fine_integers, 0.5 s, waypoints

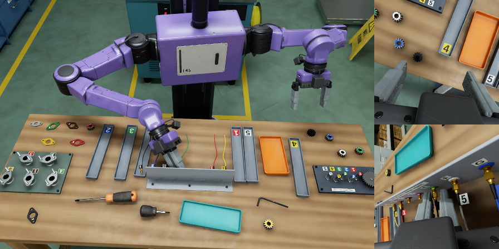R 548 -140 38, 71 37 -60, -14 -76 -64, 14. L 419 330 155, 37 0 -93, 0 -100 0, 94. Base. Camera 1093 -172 950, -62 7 -78, 12 99 0
54822,-13967,3850,-23282,5169,-9124,1449,41875,33011,15468,-30839,-5,-5989,9400,0,0,0

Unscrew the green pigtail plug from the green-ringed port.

54627,-14011,4017,-22605,5160,-8985,50,41892,33077,15357,-30909,88,-5923,9400,-4,-2,-4
